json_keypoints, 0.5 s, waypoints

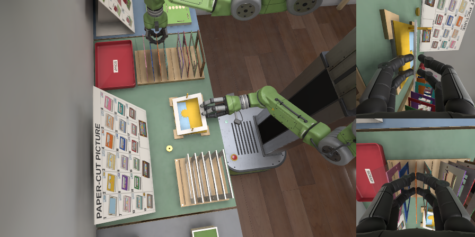R 588 -323 136, 0 -1 -100, -100 -1 0, 0, tips 18 -5 146, 18 6 146, -18 6 146, -18 -5 145. L 420 2 55, 96 0 -30, 30 0 96, 7, tips 18 12 146, 18 -12 147, -18 -12 146, -18 12 146. Base. Camera 621 342 941, -9 -34 -94, -99 13 5
{"right": {"points": [587.2, -322.4, 255.8, 597.6, -323.2, 135.8, 577.6, -323.4, 135.7], "thumb": [18.3, -4.9, 146.1], "index": [18.4, 6.1, 146.0], "middle": [-18.4, 5.9, 145.5], "ring": [-18.4, -5.2, 145.2]}, "left": {"points": [305.6, 1.8, 90.2, 424.3, 2.0, 67.7, 416.1, 1.9, 41.5], "thumb": [18.4, 11.7, 146.2], "index": [18.4, -11.8, 146.6], "middle": [-18.4, -11.7, 146.0], "ring": [-18.4, 11.6, 146.0]}, "base": [0.0, 0.0, 0.000]}

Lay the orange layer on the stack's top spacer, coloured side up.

{"right": {"points": [586.9, -318.3, 275.7, 597.5, -318.1, 155.7, 577.5, -318.2, 155.6], "thumb": [18.3, 26.1, 124.6], "index": [18.4, -36.2, 112.6], "middle": [-18.4, -34.1, 114.6], "ring": [-18.4, 33.4, 114.6]}, "left": {"points": [300.9, 1.8, 89.7, 419.9, 2.0, 68.0, 411.3, 1.9, 40.3], "thumb": [18.4, 12.5, 146.4], "index": [18.4, -12.6, 146.5], "middle": [-18.4, -12.1, 146.5], "ring": [-18.4, 12.0, 146.1]}, "base": [0.1, 0.0, 0.000]}
